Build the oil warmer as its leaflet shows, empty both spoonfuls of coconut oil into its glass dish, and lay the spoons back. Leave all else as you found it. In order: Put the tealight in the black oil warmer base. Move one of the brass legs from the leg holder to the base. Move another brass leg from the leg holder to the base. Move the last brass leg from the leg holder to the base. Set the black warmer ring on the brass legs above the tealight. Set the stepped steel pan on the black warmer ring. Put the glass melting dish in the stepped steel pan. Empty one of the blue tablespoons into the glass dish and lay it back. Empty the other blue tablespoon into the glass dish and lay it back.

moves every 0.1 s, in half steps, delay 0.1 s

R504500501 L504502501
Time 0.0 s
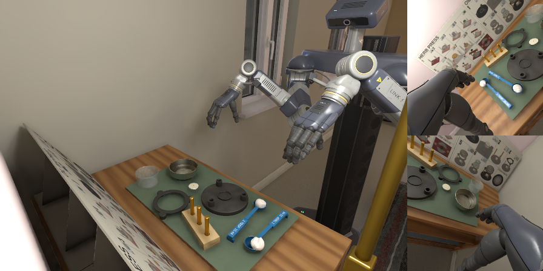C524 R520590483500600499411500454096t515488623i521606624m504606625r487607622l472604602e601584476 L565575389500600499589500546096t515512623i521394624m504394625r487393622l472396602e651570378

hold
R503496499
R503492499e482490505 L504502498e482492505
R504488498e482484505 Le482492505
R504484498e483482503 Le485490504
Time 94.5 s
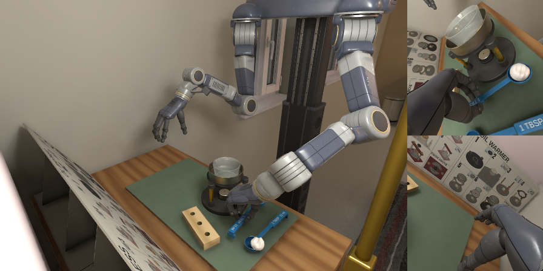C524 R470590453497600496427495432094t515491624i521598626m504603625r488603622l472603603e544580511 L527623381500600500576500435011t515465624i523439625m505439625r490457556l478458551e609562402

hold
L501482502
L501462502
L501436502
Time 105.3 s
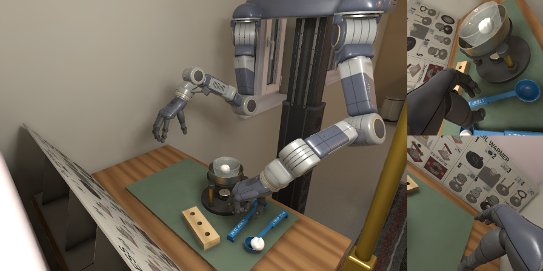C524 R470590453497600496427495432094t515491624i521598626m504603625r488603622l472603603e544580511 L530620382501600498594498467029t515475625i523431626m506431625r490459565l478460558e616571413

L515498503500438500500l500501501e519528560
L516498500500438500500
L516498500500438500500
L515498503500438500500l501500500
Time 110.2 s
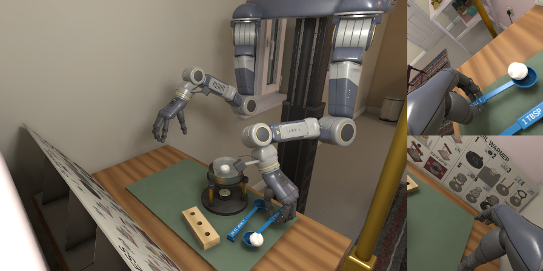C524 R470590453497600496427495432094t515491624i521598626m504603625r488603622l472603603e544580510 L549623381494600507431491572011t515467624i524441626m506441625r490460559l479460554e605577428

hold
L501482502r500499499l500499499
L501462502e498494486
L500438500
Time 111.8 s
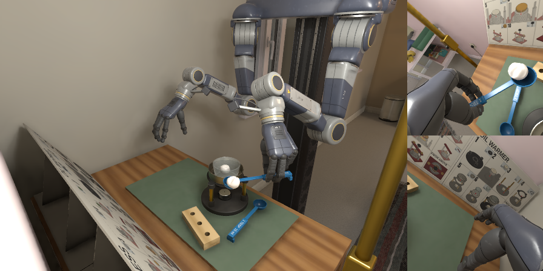C524 R470590453497600496427495432094t515491624i521598626m504603625r488603622l472603603e544580510 L542590386497600507488493599011t515467624i524441626m506441625r489458556l478458551e602578435

L479486518496562501500
L479486518497562500500
L479486518497564500500
L479486518497562503500
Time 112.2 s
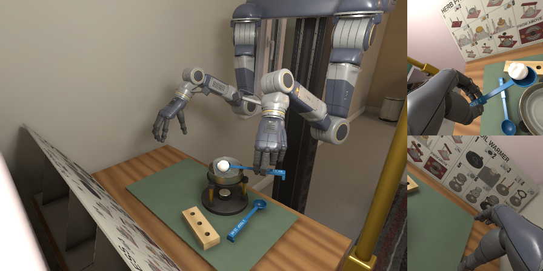C524 R470590453497600496427495432094t515491624i521598626m504603625r488603622l472603603e544580510 L537587389500600505534495594011t515467624i524441626m506441625r489458556l478458551e606579437

L479486518497562503500
L480488517497560503500
L480490514496554501500
L488506510497538500500
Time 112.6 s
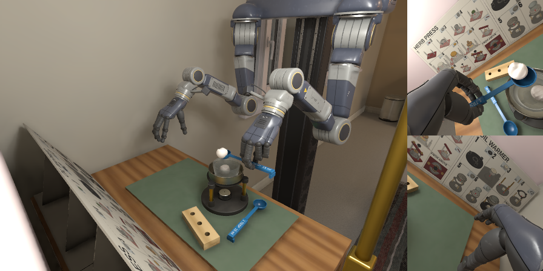C524 R470590453497600496427495432094t515491624i521598626m504603625r488603622l472603603e544580510 L532585393501600503573498568011t515467624i524441626m506441625r489458556l478458551e607579436

L495520507500522500500
L498518504
hold
L501500502
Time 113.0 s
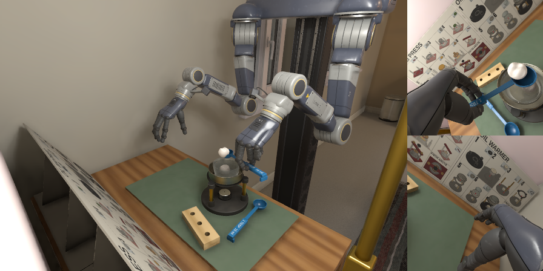C524 R469590453497600496427495432094t515491624i521598626m504603625r488603622l472603603e544580510 L530587394501600502585498553011t515467624i524441626m506441625r489458556l478458551e608580436

hold
L501498502498500501500
L501490502492502499500
L498482501482506494500
L495472504467508489500
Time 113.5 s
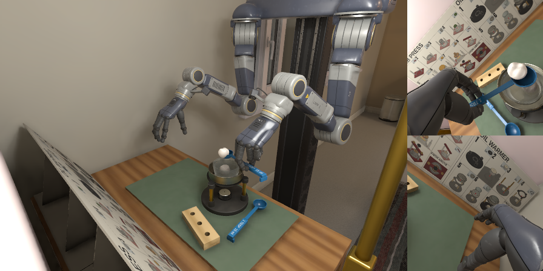C524 R469590453497600496427495432094t515491624i521598626m504603625r488603622l472603603e544580510 L530587394501600499585499553011t515467624i524441626m506441625r489458556l478458551e608580437

L494462505452512486500
L493458511444512487500
L493458516440512488500
L492462522438512489500
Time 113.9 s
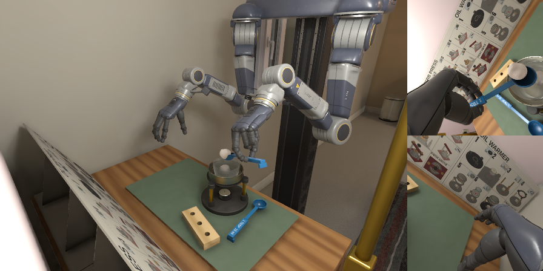C524 R469590453497600496427495432094t515491624i521598626m504603625r488603622l472603603e544580510 L529579394509594467589507545011t515467624i524441626m506441625r489458556l478458551e607580436

L493466526437512490500
L493470532437512490500
L493474535437512490500
L491480539437510490500
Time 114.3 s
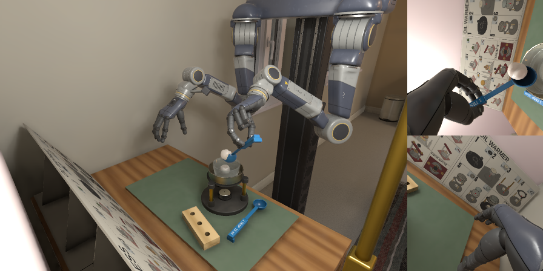C524 R470590453497600496427495432094t515491624i521598626m504603625r488603622l472603603e544580510 L527571398511568427594518530011t515467624i524441626m506441625r489458556l478458551e611581442

L492486543438510489500
L493492548438512489500
L493496548437512490500
L494502549436512489500
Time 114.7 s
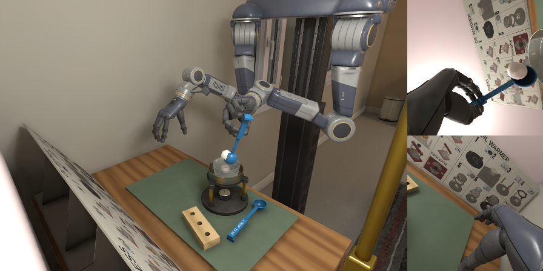C524 R469590453497600496427495432094t515491624i521598626m504603625r488603622l472603603e544580510 L524566406507527404597520512011t515467624i524441626m506441625r489458556l478458551e619582449

L494508549436512489500
L496514548437512490500
L497520547437512490500
L499526545437510490500
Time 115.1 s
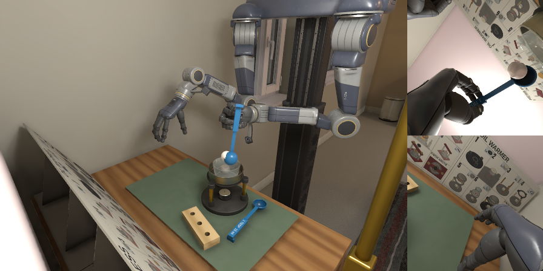C524 R469590453497600496427495432094t515491624i521598626m504603625r488603622l472603603e544580510 L522566417498480402599514495011t515467624i524441626m506441625r489458556l478458551e626581455

L499530543437512490500
L502532537437512490500
L504536533438512489500
L504526523455508493500
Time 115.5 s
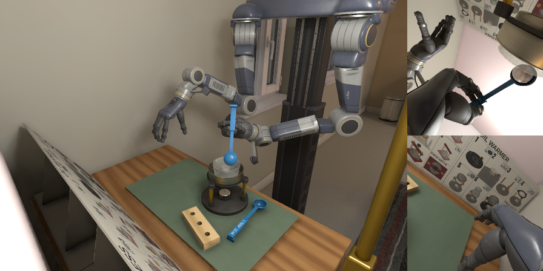C524 R469590453497600496427495432094t515491624i521598626m504603625r488603622l472603603e544580510 L521572427486438423598500482011t515467624i524441626m506441625r489458556l478458551e629581457

L503514513476504497500
L501508507486502499500
L502508506487502497500t504478492r500499499l500500499
L504506505487502497500
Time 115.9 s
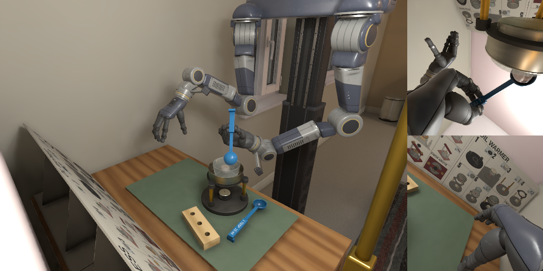C524 R469590453497600496427495432094t515491624i521598626m504603625r488603622l472603603e544580510 L521576431481422440597492479011t515467624i524441626m506441625r489458556l478458551e628581456

L504508505487502497500
L501508504487502497500
L501506504489502499500
L502506506487502500500
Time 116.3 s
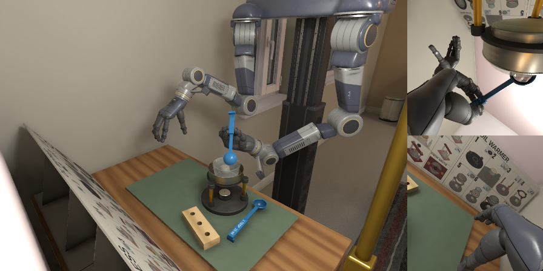C524 R469590453497600496427495432094t515491624i521598626m504603625r488603622l472603603e544580510 L522578432478418448597488478011t516467624i524441626m506441625r490457556l478458551e628581456

L504508505489502499500
L502506506489502499500
L504508505489502499500
L502508506490502498500
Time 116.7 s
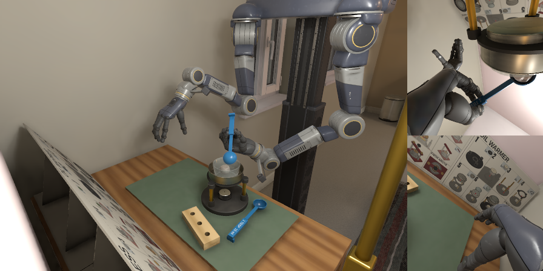C524 R469590453497600496427495432094t515491624i521598626m504603625r488603622l472603603e544580510 L522579433476413456596485478011t516467624i524441626m506441625r490457556l478458551e627581451

L501504504493502498500
L501500502494500500500
hold
L501500502500500500500
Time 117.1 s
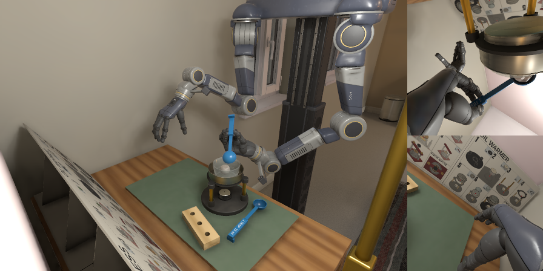C524 R469590453497600496427495432094t515491624i521598626m504603625r488603622l472603603e544580510 L522581434475411461596483478011t516467624i524441626m506441625r490457556l478458551e627581448

hold
hold
hold
hold
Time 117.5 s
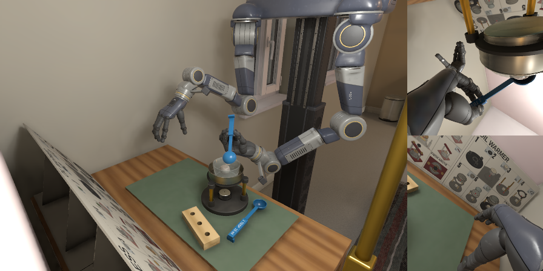C524 R469590453497600496427495432094t515491624i521598627m504603625r488603622l472603603e544580510 L522581434475411461596483478011t516467624i524441626m506441625r490457556l478458551e627581448

hold
hold
hold
hold
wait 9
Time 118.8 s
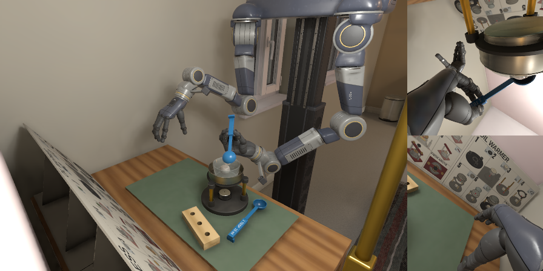C524 R469590453497600496427495432094t515491624i521598626m504603625r488603622l472603603e544580510 L522581434475411461596483477011t516467624i524441626m506441625r490457556l478458551e627581448

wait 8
Lt502478492i498514494
hold
hold
hold
hold
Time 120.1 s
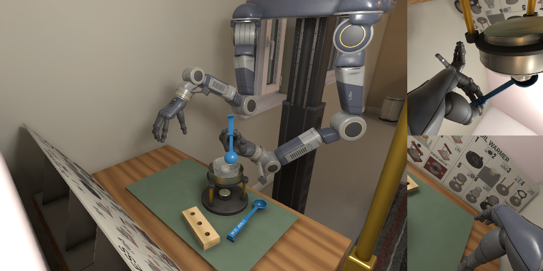C524 R469590453497600496427495432094t515491624i521598626m504603625r488603622l472603603e544580510 L522581434475411461596483477011t515467624i525442625m506441625r490457556l478458551e627581448

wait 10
Rt500499500i500506498
Rt500494498i500513495m500504498r500502499
Rt499485493i500521490m500513494r500509496l500504498 Lt504478492
Rt500478487i501526484m500519489r500515492l499512492
Rt499480486i500521485m500519487r500522486l499515488
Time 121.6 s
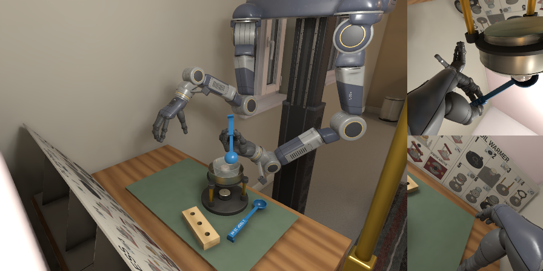C524 R469590453497600496427495432096t515485622i520607623m504608623r488606621l472603603e544580510 L522581434475411461596483477011t515467624i525442625m506441625r490457556l478458551e627581448

Rt500488489i500512490m500512491r500516490l498516486
Rt500495494i500506494m500509493r500509493
Rr500506495
Rl499504495
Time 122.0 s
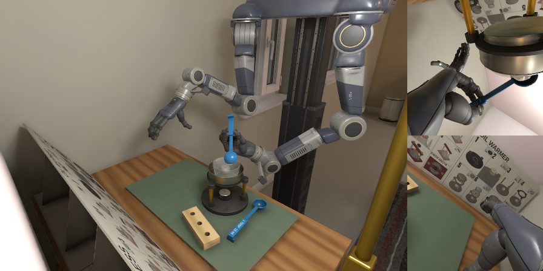C524 R469590453497600496427495432096t515465607i521629609m504627610r487627608l470620589e544580510 L522581434475411461596483477011t515467624i525442625m506441625r490457556l478458551e627581448

R503500500500502500500l499503496 L501498502
R505500496502508499500 L500498503
R505502491502516496500 L495498504
R507502484500524494500 L495498504
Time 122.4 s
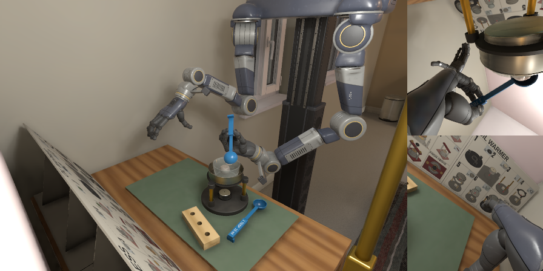C524 R470590453497600497425496434096t515464607i521630607m504630608r487631604l470623586e544580510 L522581434475411461596483478011t515467624i525442625m506441625r490457556l478458551e627581448

R510504478501530492500 L495500504
R512504477501534492500e510490468 L495500504
R512504477501536492500 L495498504
R513504478502536490500 L495498504
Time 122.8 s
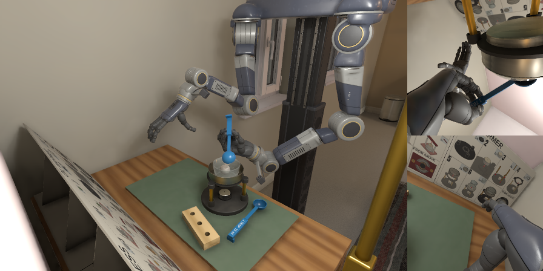C524 R471591449502600498413501451096t515464607i521630607m504630608r487631604l470623586e546578505 L520581435475411461596483477011t515467624i525442625m506441625r490457556l478458551e625581449

R510506478502536490500
R510506478501536492500
R512504477501536492500
R512504477502536490500 L501498502
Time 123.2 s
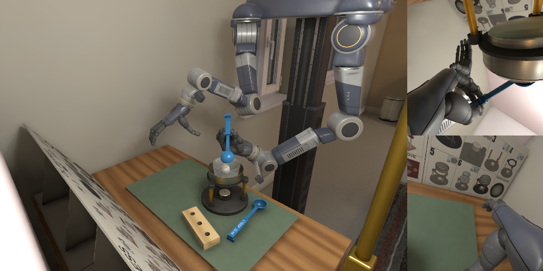C524 R474593444509600497403508477096t515464607i521630607m504630608r487631604l470623586e547575498 L519581435475411461596483477011t515467624i525442625m506441625r490457556l478458551e624581449

R512504477502536490500
R510504478501536492500
R510506478501534492500
R512506480502534490500
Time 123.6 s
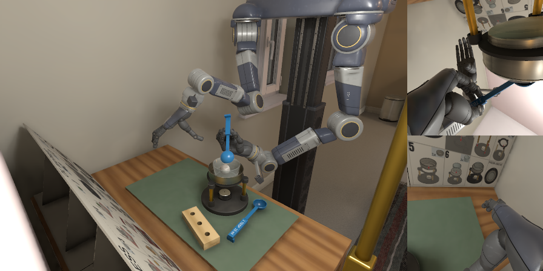C524 R476594438515599495401515504096t515464607i521630607m504630608r487631604l470623586e547571489 L519581435475411461596483478011t515467624i525442625m506441625r490457556l478458551e624581449

R512504480502536490500
R510504478501536492500
R515508477501532492500
R523512478500526494500
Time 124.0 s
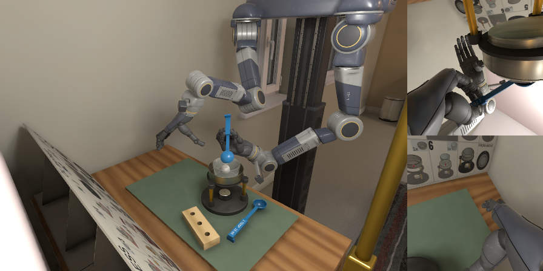C524 R479595433520598492407522531096t515464607i521630607m504630608r487631604l470623586e547565481 L519581435475411461596483478011t515467624i525442625m506441625r490457556l478458551e624581449

R533516477500518497500
R540520479500508497500
R541518481
R538518483 Lt505477492i496514495
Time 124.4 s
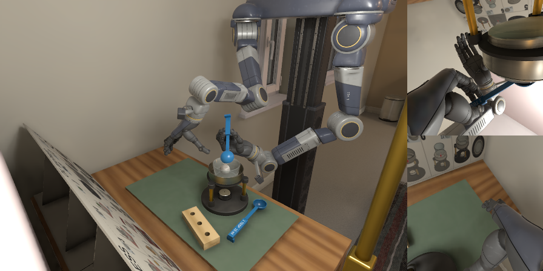C524 R485599428522597489413524544096t515464607i521630607m504630608r487631604l470623586e548563478 L519581435475411461596483477011t515467624i525442625m506441625r490457556l478458551e624581449

R527512488
R513506497
hold
hold
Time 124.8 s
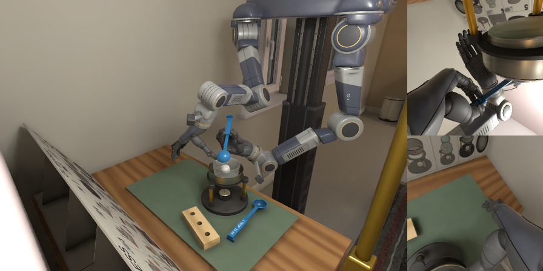C524 R491602425522597489413525543096t515464607i521630607m504630608r487631604l470623586e551563479 L519581435475411461596483477011t517467624i523441626m506441625r490457556l478458551e624581449

Lt502478492
R501498502
R504500499
R506502498
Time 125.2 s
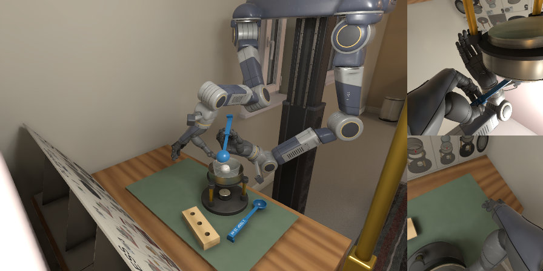C524 R491602425522597489413525543096t515464607i521630607m504630608r487631604l470623586e551563479 L519581435475411461596483478011t517467624i523441626m506442625r490457556l478458551e624581449

R506502498
R504500499
R504498499
R504498499 Lt501478492m500508496
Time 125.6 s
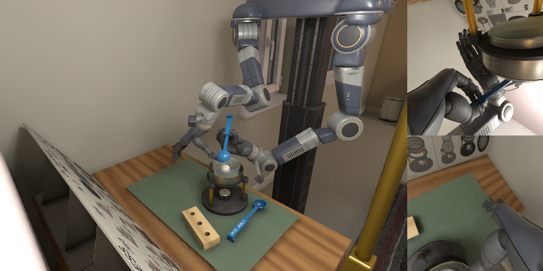C524 R492602424522597489413525543096t515464607i521630607m504630608r487631604l470623586e551563479 L519581435475411461596483478011t517467624i523441626m506442625r490457556l478458551e624581449

R506498498
R506498498
R504498499
R503500500
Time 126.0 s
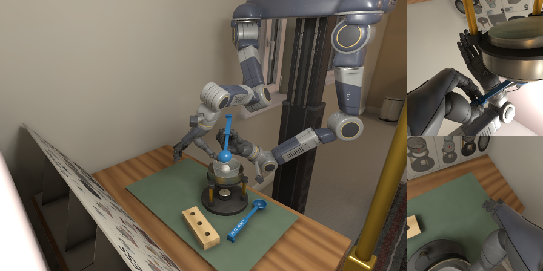C524 R493602423522597489413525543096t515464607i521630607m504630608r487631604l470623586e551563479 L519581435475411461596483478011t516467624i523441626m507441625r490457556l478458551e624581449

R503500500
hold
hold
hold
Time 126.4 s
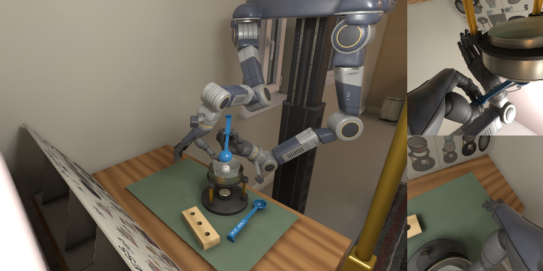C524 R493602423522597489413525543096t515464607i521630607m504630608r487631604l470623586e551563479 L519581435475411461596483478011t515467624i523441626m507441625r490457556l478458551e624581449

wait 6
R504500502
R506500500
R506500500
R506502500
R506504500
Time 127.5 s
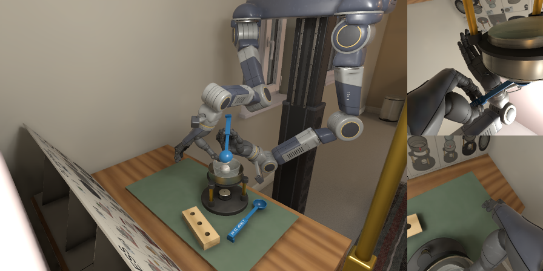C524 R494603422522597489413525543096t515464607i521630607m504630608r487631604l470623586e552563479 L519581435475411461596483478011t515467624i523441626m507441625r490457556l478458551e624581449

R506504500
R504504502
R503504500
R503504500
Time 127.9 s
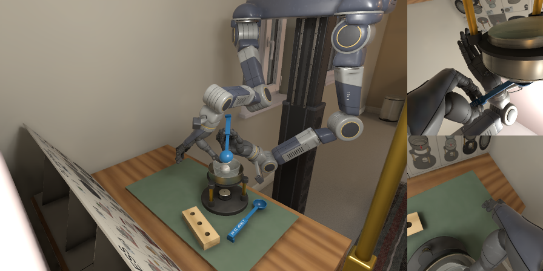C524 R495604422522597489413525543096t515464607i521630607m504630608r487631604l470623586e552563479 L519581435475411461596483478011t515467624i523441626m507441625r490457556l478458551e624581449

hold
R495498507
R488494510
R485490513
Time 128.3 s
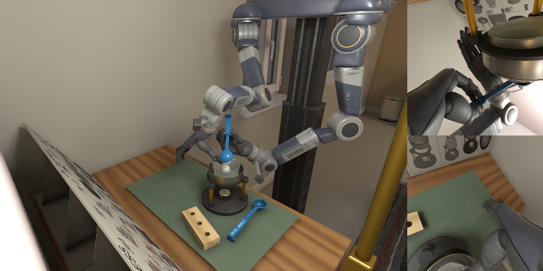C524 R495604422522597489413525543096t515464607i521630607m504630608r487631604l470623586e552563479 L519581435475411461596483478011t515467624i523441626m507441625r490457556l478458551e624581449

R486492512
R491494508
hold
R501498502
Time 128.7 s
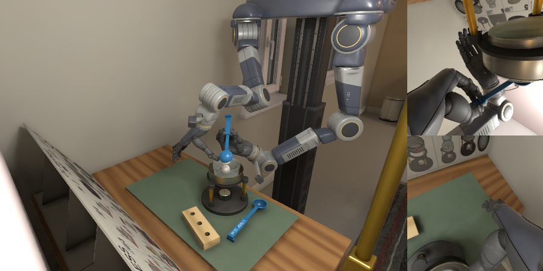C524 R492603424522597489413525543096t515464607i521630607m504630608r487631604l470623586e551564479 L519581435475411461596483477011t515467624i523441626m507441625r490457556l478458551e624581449

hold
R503498503
R506496510499502498500 L504498507
R513494518497504497500 L506496510
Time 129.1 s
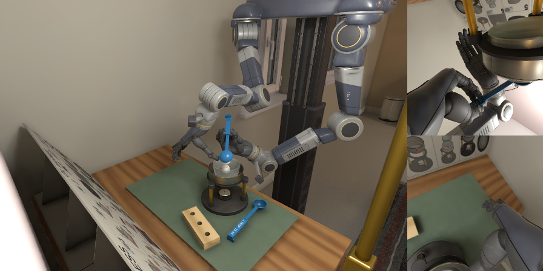C524 R492603424522597489413525543096t515464607i521630607m504630608r487631604l470623586e551564479 L519581435475411461596483478011t515467624i523441626m507441625r490457556l478458551e624581449

R516494523496504495500 L507494512
R515492524498502494500 L507496512
R518492519499502496500
R520494515 L501498504
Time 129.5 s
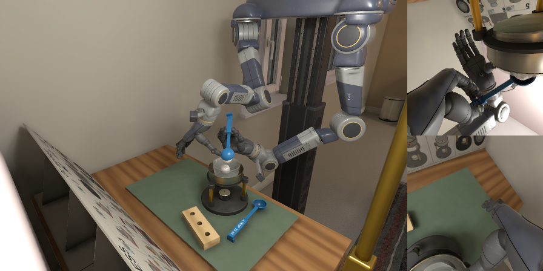C524 R495601429525596487415529545096t515464607i521630607m504630608r487631604l470623586e553566482 L520580437475411461596483477011t515467624i523441626m507441625r490457556l478458551e626581447

R521494509
R518496503
R512498498
R506500498
